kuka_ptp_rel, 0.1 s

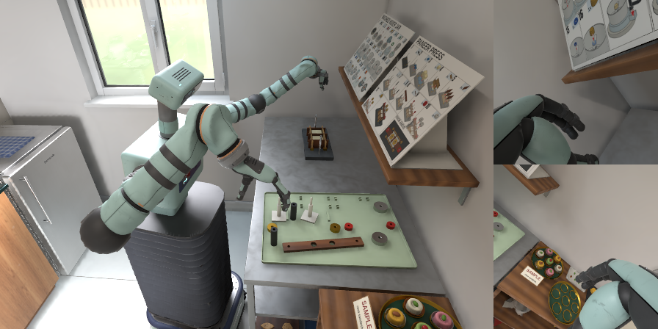R joints 113 92 -58 100 137 -118 77, 455 -326 437, 0 0 -100, 100 0 0, 81, tips 13 -10 103, 18 89 104, 3 90 105. L joints 53 73 6 63 47 -104 82, 511 727 308, 23 26 -94, -20 -93 -31, 30, tips 13 -18 105, 20 -61 105, 5 -60 105. Torso joints 233. Base. Camera 580 -806 874, -25 78 -57, 96 28 -4

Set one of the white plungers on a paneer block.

L: PTP_REL {A1 -1.52, A2 4.44, A3 -7.40, A4 0.92, A5 8.24, A6 1.50, A7 2.50}
L: GRIP(30.3)
